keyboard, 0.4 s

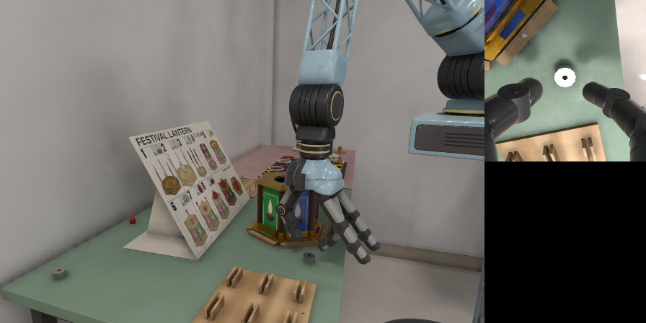R 146 301 620, 1 100 1, 79 0 -62, 40, tips 0 -35 176, 30 120 161, 0 28 177, -30 119 162. Camera 357, 0 21 98, 100 0 0

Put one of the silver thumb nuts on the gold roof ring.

> d1 f7 z2 ring 0 -1 1
